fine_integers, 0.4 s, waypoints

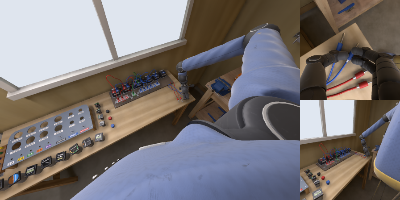R 524 -627 10, -25 -30 -92, -85 53 6, 6, tips 0 -15 159, 15 12 160, -15 15 161. Base. Head -24 57. Camera 121 -38 872, 50 -22 -84, -40 -92 0
52357,-62662,1040,13523,-24078,1951,644,0,-1548,15881,1517,1232,16024,-1517,1459,16064,0,0,0,-4109,9875

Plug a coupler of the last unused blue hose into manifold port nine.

52357,-62662,840,13525,-24078,1950,0,0,-1079,15665,1517,712,15824,-1517,1018,15869,-1,3,4,-4091,9870
